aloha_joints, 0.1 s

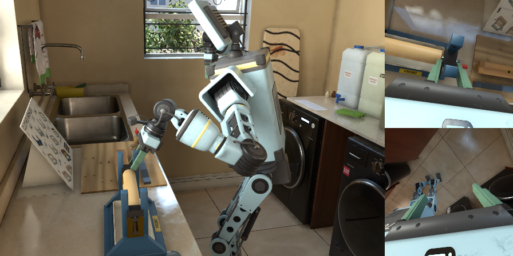R joints 140 86 -85 134 -59 116 -125, 248 -376 294, 0 0 -100, 0 -100 0, 110. L joints -29 55 71 121 67 -92 22, 282 628 163, 44 22 -87, 46 -89 1, 34. Torso joints 483. Base. Camera -174 1678 666, 23 -92 -31, -97 -25 3
[-0.505, 0.958, 1.248, 2.120, 1.162, -1.606, 0.378, 0.31, 2.440, 1.507, -1.478, 2.337, -1.024, 2.021, -2.179, 1.00, 0.483, 0.000, 0.000, 0.000]

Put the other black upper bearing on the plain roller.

[-0.505, 0.958, 1.248, 2.121, 1.162, -1.606, 0.378, 0.42, 2.440, 1.507, -1.478, 2.337, -1.025, 2.021, -2.180, 1.00, 0.483, 0.000, 0.000, 0.000]
